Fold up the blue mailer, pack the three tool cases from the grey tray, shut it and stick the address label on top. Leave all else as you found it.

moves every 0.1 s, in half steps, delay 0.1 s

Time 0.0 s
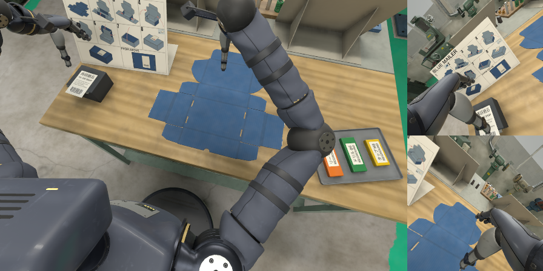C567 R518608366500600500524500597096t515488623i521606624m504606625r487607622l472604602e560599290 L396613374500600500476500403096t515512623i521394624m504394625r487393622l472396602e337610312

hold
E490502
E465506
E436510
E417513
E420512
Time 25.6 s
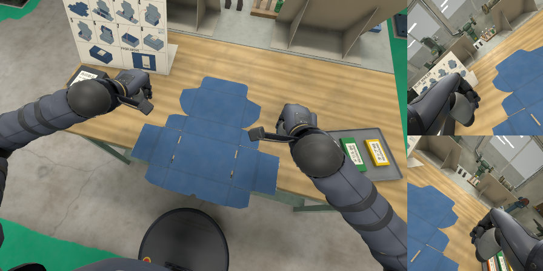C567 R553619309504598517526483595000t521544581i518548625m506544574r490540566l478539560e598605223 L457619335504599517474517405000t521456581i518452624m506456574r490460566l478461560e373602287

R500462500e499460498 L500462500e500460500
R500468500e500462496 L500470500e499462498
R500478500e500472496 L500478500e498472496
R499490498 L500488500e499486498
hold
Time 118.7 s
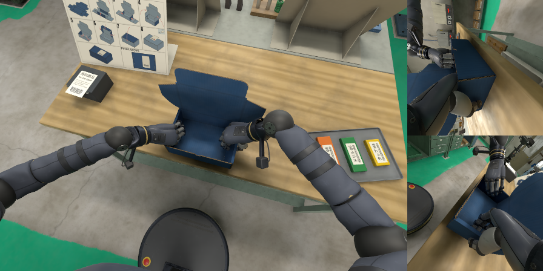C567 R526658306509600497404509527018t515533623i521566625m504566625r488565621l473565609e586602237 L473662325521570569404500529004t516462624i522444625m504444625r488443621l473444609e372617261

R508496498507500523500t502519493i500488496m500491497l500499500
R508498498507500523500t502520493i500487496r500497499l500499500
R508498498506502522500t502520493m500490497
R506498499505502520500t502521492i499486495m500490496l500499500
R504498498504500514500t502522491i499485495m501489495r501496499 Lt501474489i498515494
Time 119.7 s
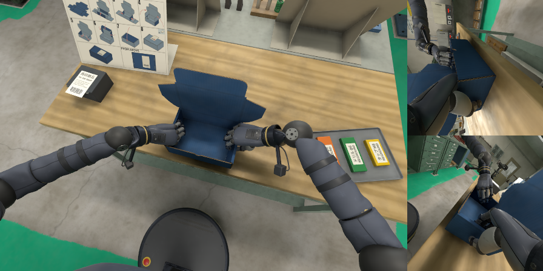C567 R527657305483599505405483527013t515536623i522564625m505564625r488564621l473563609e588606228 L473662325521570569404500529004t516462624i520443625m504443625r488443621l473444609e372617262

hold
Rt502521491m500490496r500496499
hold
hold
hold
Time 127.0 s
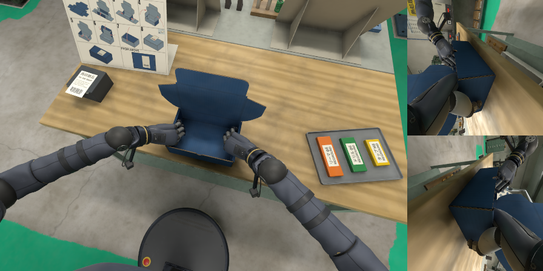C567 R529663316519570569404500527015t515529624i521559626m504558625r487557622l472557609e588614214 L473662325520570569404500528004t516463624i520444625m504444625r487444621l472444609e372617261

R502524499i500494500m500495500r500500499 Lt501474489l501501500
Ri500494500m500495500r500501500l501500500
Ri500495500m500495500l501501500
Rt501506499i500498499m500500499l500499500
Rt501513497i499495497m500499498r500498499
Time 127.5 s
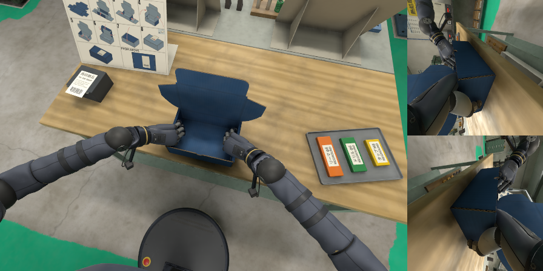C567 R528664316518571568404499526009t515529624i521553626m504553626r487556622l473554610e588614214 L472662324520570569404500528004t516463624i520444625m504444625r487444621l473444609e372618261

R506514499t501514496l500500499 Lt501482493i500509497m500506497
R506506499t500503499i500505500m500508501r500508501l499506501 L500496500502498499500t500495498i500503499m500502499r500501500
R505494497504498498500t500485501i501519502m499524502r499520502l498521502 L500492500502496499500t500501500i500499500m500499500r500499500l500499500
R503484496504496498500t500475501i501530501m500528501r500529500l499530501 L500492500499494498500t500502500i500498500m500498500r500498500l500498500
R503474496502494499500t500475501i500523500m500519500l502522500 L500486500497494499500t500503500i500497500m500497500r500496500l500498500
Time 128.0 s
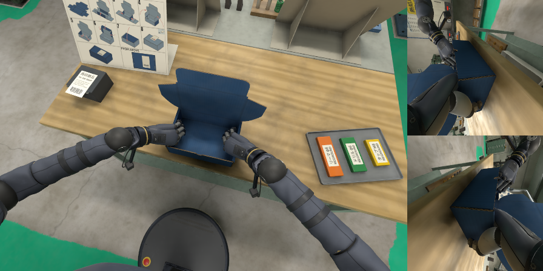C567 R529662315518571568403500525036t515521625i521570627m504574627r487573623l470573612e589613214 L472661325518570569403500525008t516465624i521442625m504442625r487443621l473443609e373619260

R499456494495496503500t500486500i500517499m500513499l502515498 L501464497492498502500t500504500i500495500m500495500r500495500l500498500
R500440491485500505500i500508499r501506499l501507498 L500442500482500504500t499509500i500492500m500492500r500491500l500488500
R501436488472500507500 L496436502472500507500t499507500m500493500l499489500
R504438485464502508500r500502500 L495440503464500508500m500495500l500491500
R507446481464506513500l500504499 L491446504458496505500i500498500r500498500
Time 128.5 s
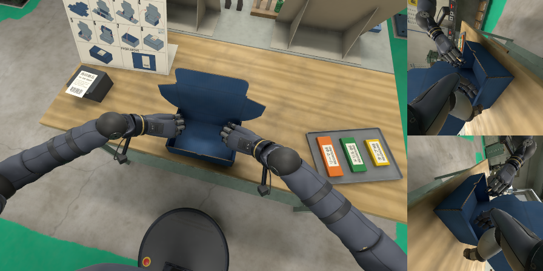C567 R529649312514581557403500524065t515507625i521587626m504587626r488587621l473586610e594605218 L472649324514581557403500524024t515473624i521434625m504434625r487433621l472432609e372614266

R513456481466514516500 L486454507458490500500
R523470483471526518500l500503499 L481466511461484492500
R529482482480536518500 L475476518462476485500
R535490481485542520500l500499500 L472484520462470480500
R537492485488546521500l499501500 L472488520463470478500
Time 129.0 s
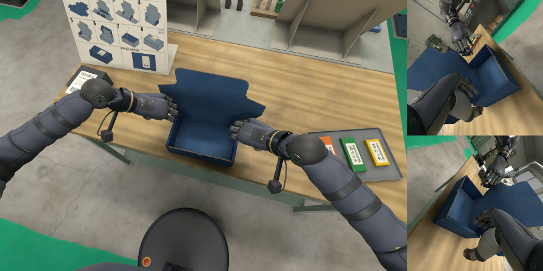C567 R535641306508595531412492547065t515507625i521587626m504587626r487587621l473589609e598598218 L467639326515596524401514507026t515474624i521433625m504433625r487432621l473430609e373608274

R539494484487548519500 L473488522466470479500
R539496484487548519500 L473488522466468479500
R539496484489546519500l500501500 L474488519466468479500
R539496484489546519500 L473488517466468479500
R542496487491548518500 L473486517466468479500
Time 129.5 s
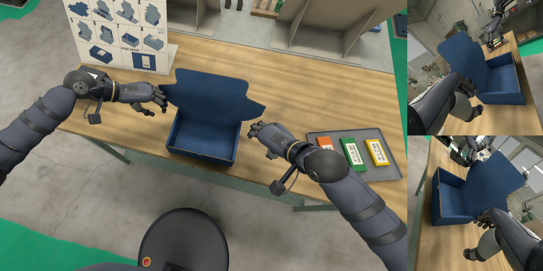C567 R545639301501598518444485581065t515507625i521587626m504587626r487587621l472589609e601596207 L460636331532595498409530470026t515474624i521433625m504433625r487432621l473430609e369608270

R546500489492550515500 L473486517466468479500
R551506496492550511500 L475486518466468479500
R555510500494550505500 L475488518466470479500
R559512503497552504500 L477488517466470479500
R560512505496552502500 L476486516466468479500
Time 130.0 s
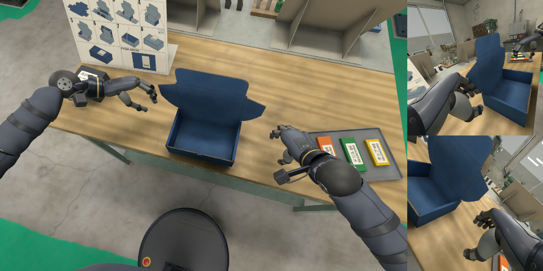C567 R559640299497599512490487599065t515507625i521587626m504587626r487587621l473589609e602596199 L453631335554582480431530435026t515474624i521433625m504433625r487432621l473430609e366608266

R560512505496552502500 L476484516466468479500
R560512505496552502500 L476484516466470479500
R560514505496552502500 L478486515464470480500
R560514505495552503500 L479486517464468480500
R560512505494552501500 L479484517465468477500
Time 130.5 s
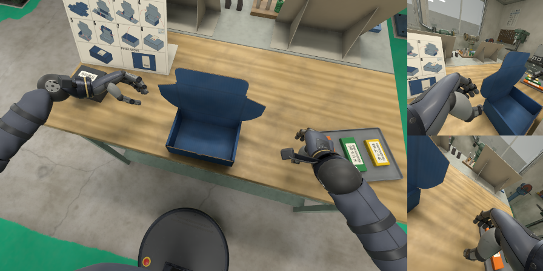C567 R576644300499600510540491591065t515507625i521587626m504587626r487587621l473589609e600601198 L448626339576560475460514410026t515474624i521433625m504433625r487432621l473430609e362607261

R561512507496552500500 L480484514468472480500
R563514506496552502500e486516527 L488490508481484489500
R562512504496552502500e486514531
R562512504496552502500e483516535
R563514506496552502500e482516537
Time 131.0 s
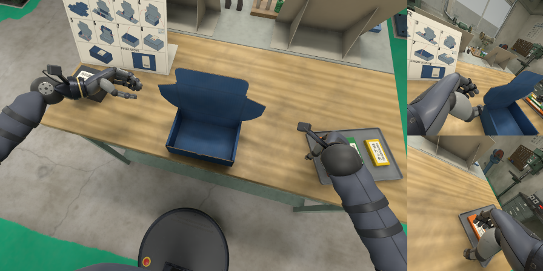C567 R596648301501600505582496556065t515507625i521587626m504587626r487587621l473589609e595607206 L445623342586547479476500403026t515474624i521433625m504433625r487432621l473430609e359605259

R563512506494552501500
R562512504494552501500
R562512504496552502500
R557512504496546502500
R532506502497528499500
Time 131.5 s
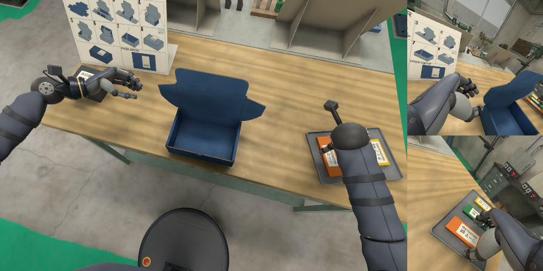C567 R611651302500600501599500515065t515507625i521587626m504587626r487587621l473589609e591610216 L445623342586547479476500403026t515474624i521433625m504433625r487432621l473430609e359605259

R509500500
hold
hold
R502524499500504500500
R504544500500508500500
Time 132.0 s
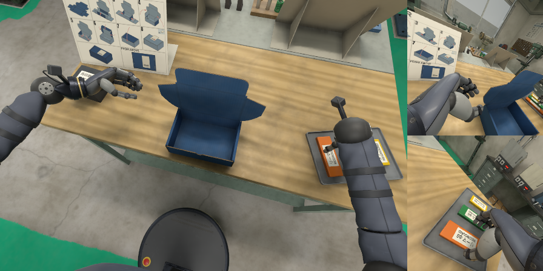C567 R614653302500600500600500505065t515507625i521587626m504587626r487587621l473589609e589610220 L445623342586547479476500403026t515474624i521433625m504433625r487432621l473430609e359605259

R503546501500508500500
R503538501
R500534500500502500500
R500528500
R500518500
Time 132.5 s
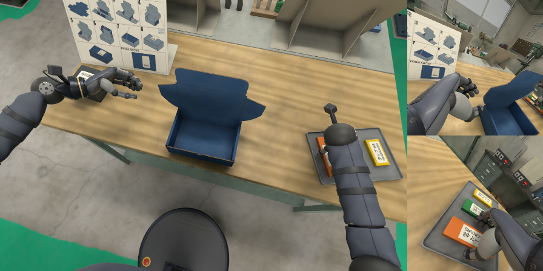C567 R615663302500600500600500501065t515507625i521587626m504587626r487587621l473589609e586613221 L445623342586547479476500403026t515474624i521433625m504433625r487432621l473430609e359605259

hold
hold
Rt500503500i500497500m500496500r500496500l500497500
Rt500511500i500489500m500488500r500488500l500489500
Ri500489500m500488500r500488500l500489500
Rt500510500i500489500m500487500r500488500l500490500
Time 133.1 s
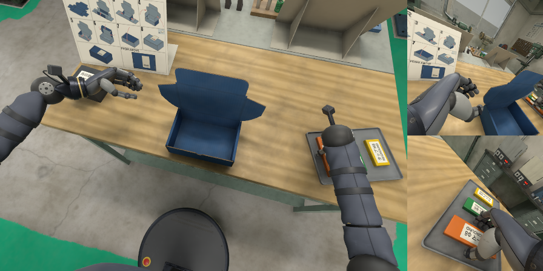C567 R615665302500600500600500501053t515513625i521580626m504580626r487580622l473581610e585614221 L445623342586547479476500403026t515474624i521433625m504433625r487432621l473430609e359605259

Rt500499500i500495500m500496500r500499500
Rt500511498i500496499m500498499r500499500
Rt501524495i499492498m500497498r501497499
Rt502532492i499488497m501494498
Rt501529493m501493498r500495499
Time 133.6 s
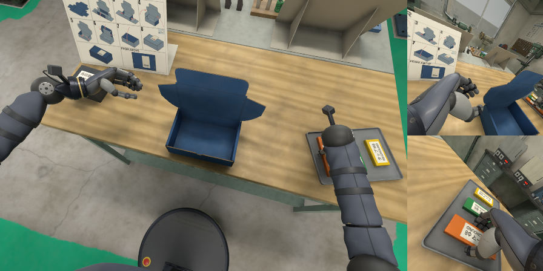C567 R615665302500600500600500501046t516515624i521575625m504576625r487576622l473575610e585614221 L445623342586547479476500403026t515474624i521433625m504433625r487432621l473430609e359605259

Rt501530492i500483496m501489497r500495499l500496500
Ri500482496
hold
Rt500530492
R500496500
R500474500
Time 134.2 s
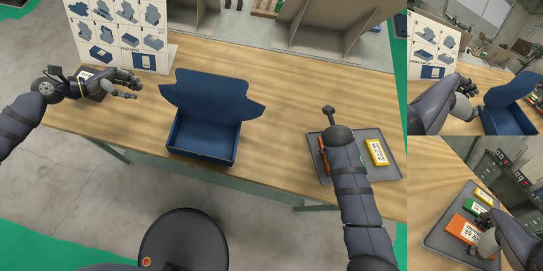C567 R615665302500600500600500501044t516517624i521575625m504576625r487576621l473571610e585614221 L445623342586547479476500403026t515474624i521433625m504433625r487432621l473430609e359605259

R500448500e517482499
R493440499500496500500
R480444496500492500500
R455452495500480500500
R430462493500468500500
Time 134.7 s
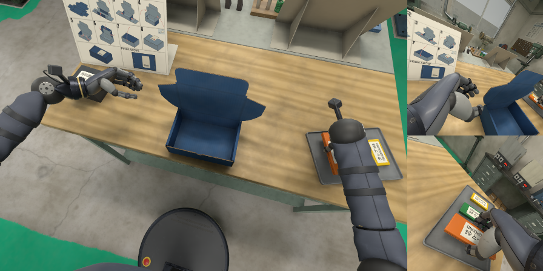C567 R611652302500600501600499506044t516516624i521575625m504576625r487576621l473571610e589611218 L445623342586547479476500403026t515474624i521433625m504433625r487432621l473430609e359605259

R411472489500460500500
R400476485500456500500e508500474
R394476486498454501500e507498481
R395476488498454501500e504500489
R395476488501454502500e501502493
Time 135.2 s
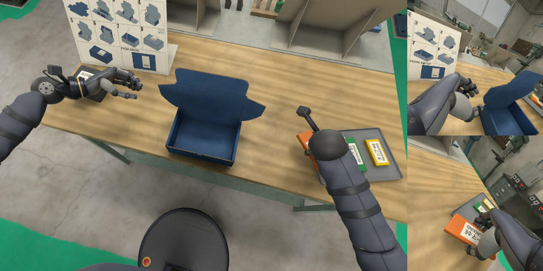C567 R588645299501600500591499541044t516516624i521575625m504576625r487576621l473571610e591611213 L445623342586547479476500403026t515474624i521433625m504433625r487432621l473430609e359605259

R395476488499454503500t499530492i499483497m500489498e496504502
R395480494498456501500e489508514
R395484503500460500500e482512526
R394492515501466502500e471518541
R395498526501472502500e459522553
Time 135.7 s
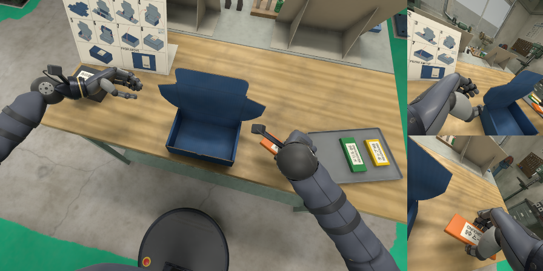C567 R556640298501600501564499577044t516516624i521575626m504576626r487576621l473571610e586614218 L445623342586547479476500403026t515474624i521433625m504433625r487432621l473430609e359605259

R395502530498476501500e450522559
R396502534500476500500e445518562
R396504534500476500500e443514558
R396504532501478502500e441510557
R396502532501478502500
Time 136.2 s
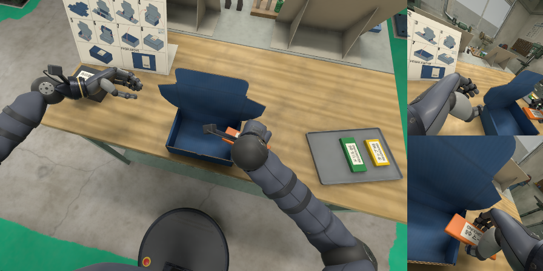C567 R529641306500600500546500589044t516516624i521575626m504576626r487576621l473571610e574618232 L445623342586547479476500403026t515474624i521433625m504433625r487432621l473430609e359605259

R396502534500478500500
R396504534500476500500
R404504530501478502500
R442500517501488502500
R482498504
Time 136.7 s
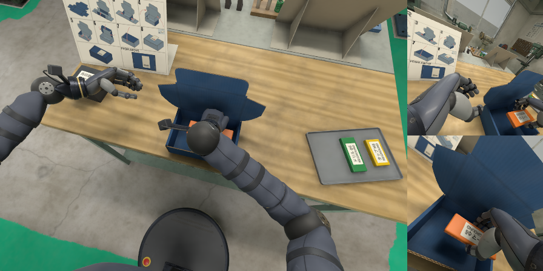C567 R501642316500600500525500597044t516516624i521575626m504576626r487576621l473571610e557619246 L445623342586547479476500403026t515474624i521433625m504433625r487432621l473430609e359605259

Rt498530492i500483496
hold
hold
hold
R501528506e505502496
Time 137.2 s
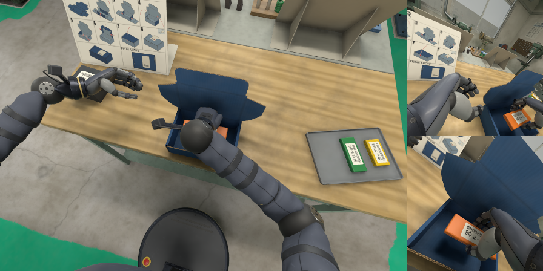C567 R499642316499600500524500597044t514516624i521575625m504576626r487577622l473571610e555619246 L445623342586547479476500403026t515474624i521433625m504433625r487432621l473430609e359605259

R503556512e504508489
R504566509e501514484
R502562504
R498554501t501531492i500484497
R498544501
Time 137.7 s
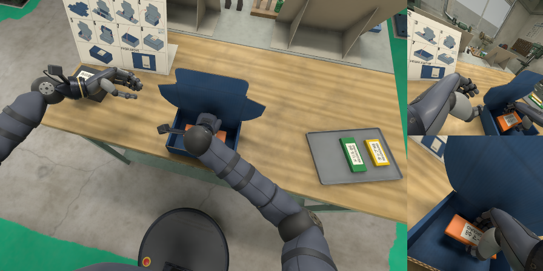C567 R499657318499600500524500597044t514516624i521575625m504576626r487577622l473571610e555623242 L445623342586547479476500403026t515474624i521433625m504433625r487432621l473430609e359605259

R499534498
R501528497t501524495i499488498m500492498r500496499
R502514499t500508499i500496499m500497499r500499500
Rt500499500i500501500m500501500r500501500l500501500
Rt499498500i500502500m500502500r500502500l500503500
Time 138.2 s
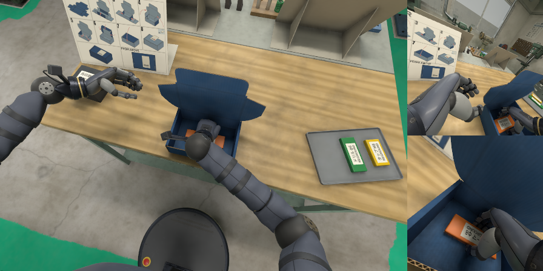C567 R499665318499600500524500597045t515516624i521575626m504576626r487577621l473571610e554624241 L445623342586547479476500403026t515474624i521433625m504433625r487432621l473430609e359605259

Rt500498500i500503500m500504500r500504500l500504500
R500500500t500497500i500504500m500504500r500505500l500505500
Rt500492500i500509500m500508500r500509500l500514500
Rt500494500i500507500r500505500l500513500
Rt501497500
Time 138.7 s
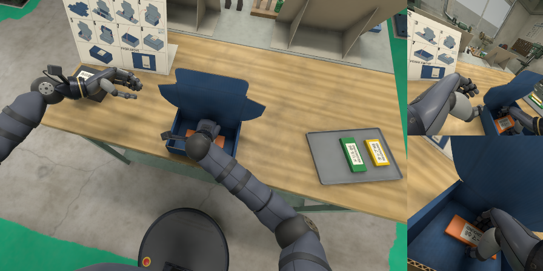C567 R499665318499600500524500597056t514510625i521581626m504582626r487583622l473579610e554624241 L445623342586547479476500403026t515474624i521433625m504433625r487432621l473430609e359605259

Rl500502499
Rt501501500l499501499
Rt500501500l499501500
hold
hold
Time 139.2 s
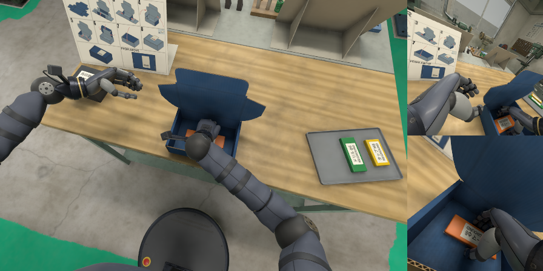C567 R499665318499600500524500597063t515508624i521585626m504586626r487586622l472589609e554624241 L445623342586547479476500403026t515474624i521433625m504433625r487432621l473430609e359605259

R497462499t500498500i500502500m500501500r500502500l500501500
R496426497e506480522
R498414496
R506420495501504497500
R527434487505512496500
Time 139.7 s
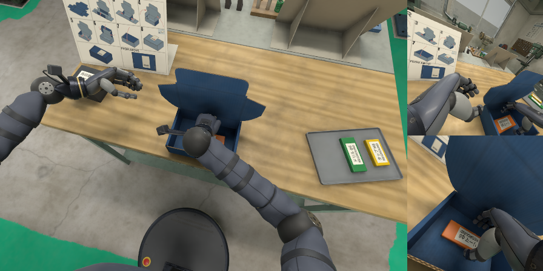C567 R498652318499600500524500597066t515506624i521587626m504587626r487588622l472589609e555621244 L445623342586547479476500403026t515474624i521433625m504433625r487432621l473430609e359605259

R552452475509522496500
R582470463513532494500
R603484456514540491500e553504457
R611492454514544491500e555502452
R611494458514544493500e551500449
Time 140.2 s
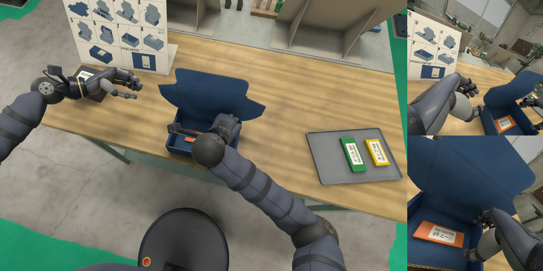C567 R516640310506599509547489588066t515506624i521587626m504587626r487588622l472589609e564621239 L445623342586547479476500403026t515474624i521433625m504433625r487432621l473430609e359605259

R612500471509540496500e551496449
R616506483504534498500e550490452
R620510492501530502500e549486454
R621514498497526504500e546482458
R621516502495524504500e542478462
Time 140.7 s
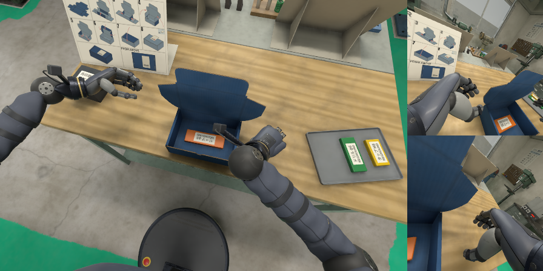C567 R548640303512598513574482565066t515506624i521587626m504587626r487588622l472589609e578619225 L445623342586547479476500403026t515474624i521433625m504433625r487432621l473430609e359605259

R619514503496526506500e537478467
R619514503498526505500e533478471
R619516503498524505500e528478476
R621514502496524506500e525478482
R621514502496526506500e522480490
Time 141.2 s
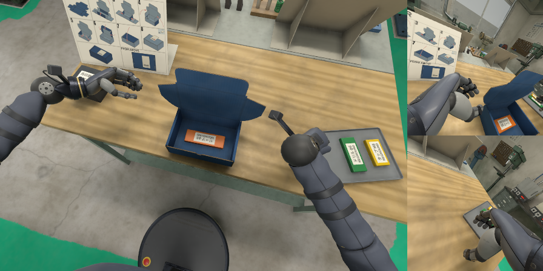C567 R585645304508599507589490544066t515506624i521587626m504587626r487588622l472589609e590612215 L445623342586547479476500403026t515474624i521433625m504433625r487432621l473430609e359605259

R619514503498526505500
R618514502498524505500
R620514501498524505500
R621514502497526504500
R619514503497526504500
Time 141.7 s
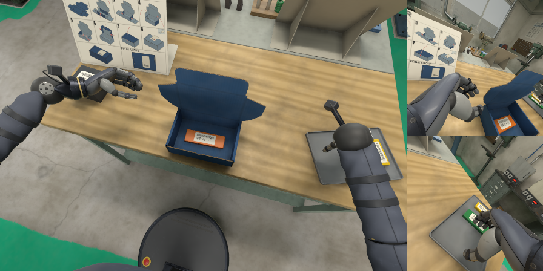C567 R618649304503600502598497521066t515506624i521587626m504587626r487588622l472589609e593607217 L445623342586547479476500403026t515474624i521433625m504433625r487432621l473430609e359605259

R610512503498522505500e503476539
R567508501499514503500
hold
hold
hold
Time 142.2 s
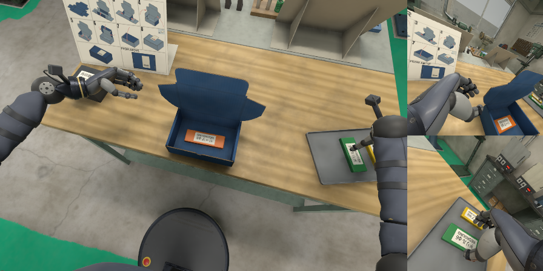C567 R637652304499600501600501507066t515506624i521587626m504587626r487588622l472589609e593604223 L445623342586547479476500403026t515474624i521433625m504433625r487432621l473430609e359605259

R498522501
R499544503
R499548503
R500540500500502500500
R500534500
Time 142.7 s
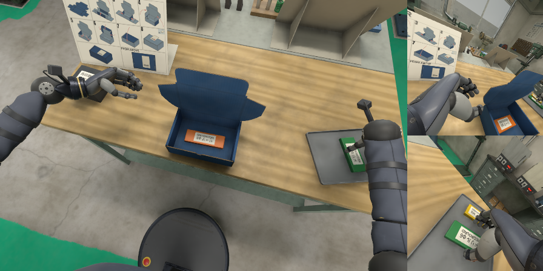C567 R637660304500600500600500507066t515506624i521587626m504587626r487588622l472589609e590607224 L445623342586547479476500403026t515474624i521433625m504433625r487432621l473430609e359605259

R498528501
R500514500
R500504500
hold
Rt500508500i500492500m500492500r500492500l500493500
Rt500512500i500489500m500488500r500488500l500490500
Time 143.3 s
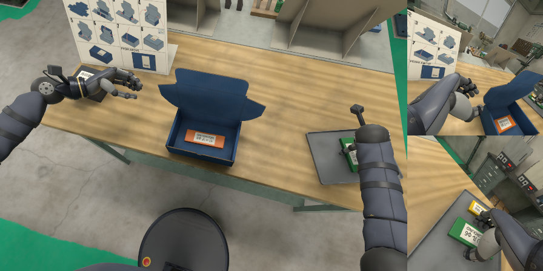C567 R637665304500600501600500506066t515506624i521587626m504587626r487588622l472589609e589608225 L445623342586547479476500403026t515474624i521433625m504433625r487432621l473430609e359605259

Rt500511500i500489500m500488500r500488500l500490500
Rt500498500i500488500m500487500r500488500l500490499
Rt500503499i499498499m501499499r500495500l500495500
Rt501518497i499495498m501498498r501499500
Rt502532493i499493498m501499498
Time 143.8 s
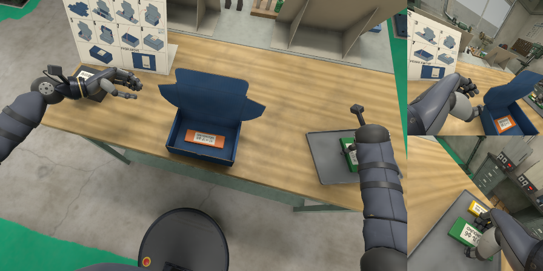C567 R637665304500600501600500506048t515511625i521573626m504573626r487572622l473574609e589608225 L445623342586547479476500403026t515474624i521433625m504433625r487432621l473430609e359605259

Rt502532493i500488498m500495498r501497499
Rt501530493i500483497m500490498l500498500
Ri500481497m500488498r500495499l500497500
Rt500529493m500489498
hold
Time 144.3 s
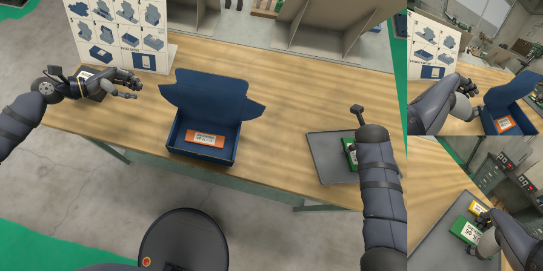C567 R637665304500600501600500506044t516517624i521576626m504576625r487575622l472572609e589608225 L445623342586547479476500403026t515474624i521433625m504433625r487432621l473430609e359605259

hold
R499474498
R497446499
R490436498500496500500
R476442496500490500500
R447454490500480500500e520492462
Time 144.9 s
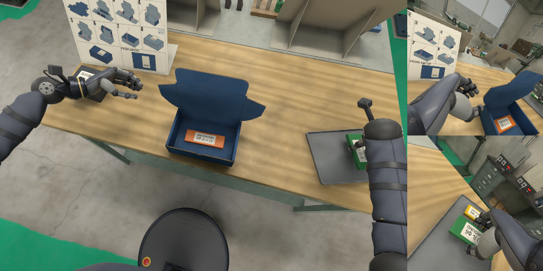C567 R635654304500600501600500509044t516516624i521576626m504575625r487575622l472572609e591606223 L445623342586547479476500403026t515474624i521433625m504433625r487432621l473430609e359605259

R418466486500470500500e519496451
R398476482498464501500e514502449
R389478480498462501500t499530492i500483496e512502455
R387478481500460500500
R385478482499458503500
